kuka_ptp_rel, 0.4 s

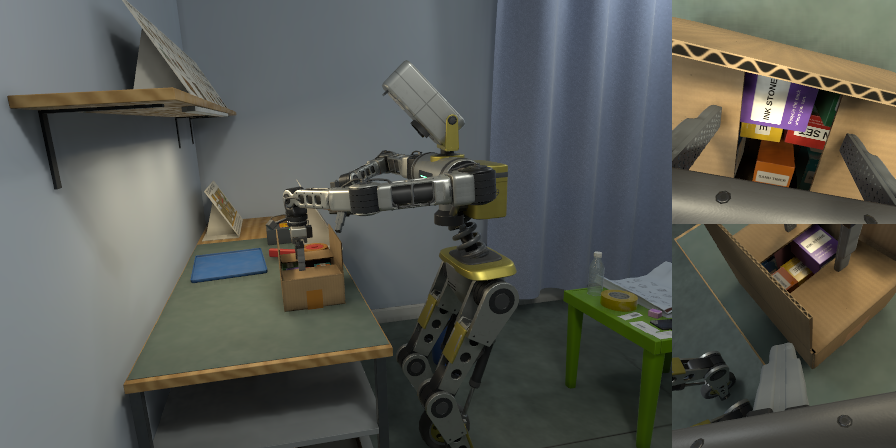R joints 92 87 -102 134 99 -40 -23, 363 -192 171, 34 62 -71, 88 -47 1, 0. L joints 87 -5 -93 52 89 -86 57, 515 -54 112, 0 0 -100, 0 -100 0, 110. Torso joints 407. Base. Camera 598 1318 556, -14 -96 -23, -98 16 -6

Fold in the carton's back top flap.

R: PTP_REL {A1 1.96, A2 -13.84, A3 -1.23, A4 -0.51, A5 -13.41, A6 2.17, A7 20.78}
L: PTP_REL {A1 -0.34, A2 -0.01, A3 0.58, A4 0.20, A5 -0.74, A6 -0.29, A7 0.22}
L: GRIP(110.0)
SET_torso({t1 0.9})
